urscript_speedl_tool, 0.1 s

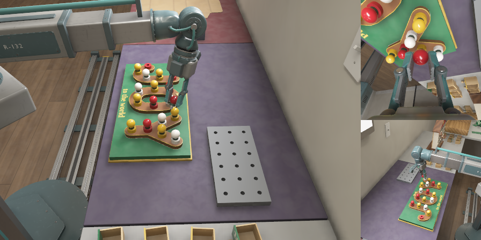R -19 559 685, -22 96 -20, 89 11 -45, 25. Base. Camera 1457, 0 69 73, 100 0 0

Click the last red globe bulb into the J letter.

speedl(in_tool([0.172, -0.171, -0.013, -0.08, 0.58, -0.21]), a=5)
rq_move(255)
set_base([0.000, 0.000, 0.00])
